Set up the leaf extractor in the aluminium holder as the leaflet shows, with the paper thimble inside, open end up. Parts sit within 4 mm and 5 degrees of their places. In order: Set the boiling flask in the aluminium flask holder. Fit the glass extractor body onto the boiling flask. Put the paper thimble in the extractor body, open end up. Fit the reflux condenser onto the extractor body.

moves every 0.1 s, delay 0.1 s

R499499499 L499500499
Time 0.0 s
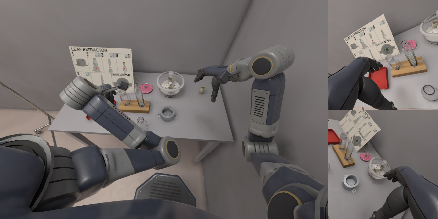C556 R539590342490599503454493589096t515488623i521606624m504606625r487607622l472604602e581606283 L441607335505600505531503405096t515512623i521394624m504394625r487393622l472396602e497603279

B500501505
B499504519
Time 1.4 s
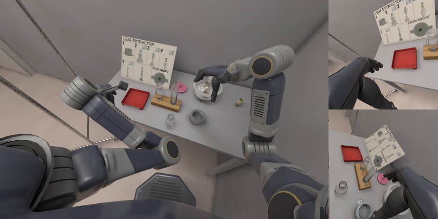C556 R539590342490599503454493589096t515488623i521606624m504606625r487607622l472604602e580606284 L441607335505600505531503405096t515512623i521394624m504394625r487393622l472396602e496603279

hold
R494505499501498499500t500508501i500492501m500492500r500492500l500494503
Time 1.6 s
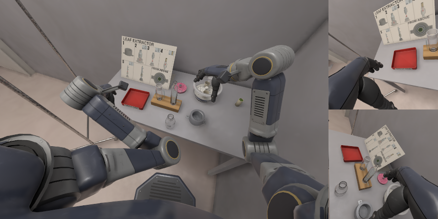C556 R539590342490599503454493589096t515488623i521606624m504606625r487607622l472604602e581606283 L441607335505600505531503405096t515512623i521394624m504394625r487393622l472396602e497603279

R490513498502496498500t500512501i500488501m500488500r500488500l500491505
R482523498503492497500t500512501i500487501m500488500r500488500
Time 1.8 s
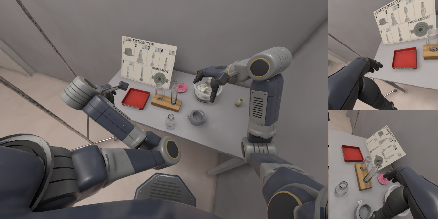C556 R538592342491599504452492588094t515492624i521600625m504602625r488602622l472601604e581607283 L441607335505600505531503405096t515512623i521394624m504394625r487393622l472396602e497603279

R475531497505489497500t500512500i500489500m500488500r500488500l501494503
R472536497506487496500t500512500i500489500m500488500r500488500l501492503
